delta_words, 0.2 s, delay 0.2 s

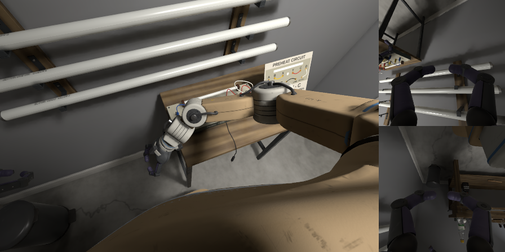R -159 617 192, -57 79 -23, 38 0 -93, 20, tips 0 -18 130, 0 18 130. L -439 431 116, 5 77 64, -100 0 7, 25, tips 0 21 130, 0 -20 131. Base. Head -21 59. Camera 1441, 0 86 51, 100 0 0

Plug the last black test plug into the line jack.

R right 93 up 16 away 33 tipaway 3 cw 14 open 2t500499500i500501500 L right 1 open 1t500500500i500500500 B500500500
